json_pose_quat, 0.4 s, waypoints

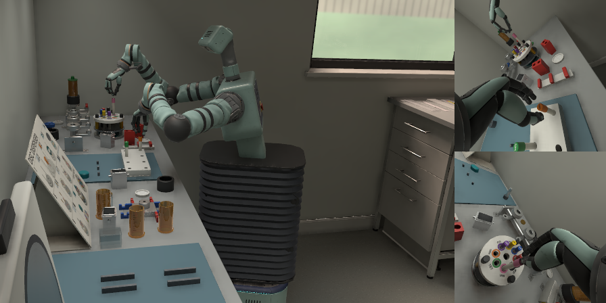R 631 -95 195, 0 0 -100, 77 64 0, 0, tips 13 35 104, 18 45 105, 4 44 103. L 438 193 115, 0 0 -100, -77 64 0, 26, tips 13 -20 105, 20 -59 105, 6 -58 105. Base. Camera -24 2100 713, 5 -95 -32, -99 -8 6
{"right": {"position": [0.631, -0.095, 0.195], "rotation": [0.000, 0.423, 0.906, 0.001], "gripper": 0.000, "thumb": [0.013, 0.035, 0.104], "index": [0.018, 0.045, 0.105], "middle": [0.004, 0.044, 0.103]}, "left": {"position": [0.438, 0.193, 0.115], "rotation": [0.001, 0.423, -0.906, -0.001], "gripper": 0.026, "thumb": [0.013, -0.020, 0.105], "index": [0.020, -0.059, 0.105], "middle": [0.006, -0.058, 0.105]}, "base": [0.000, 0.000, 0.000]}

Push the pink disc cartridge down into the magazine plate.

{"right": {"position": [0.632, -0.097, 0.195], "rotation": [0.001, 0.424, 0.906, 0.002], "thumb": [0.013, 0.035, 0.103], "index": [0.018, 0.044, 0.104], "middle": [0.004, 0.044, 0.104]}, "left": {"position": [0.440, 0.191, 0.115], "gripper": 0.027, "thumb": [0.013, -0.019, 0.105], "index": [0.021, -0.060, 0.106], "middle": [0.006, -0.059, 0.105]}}
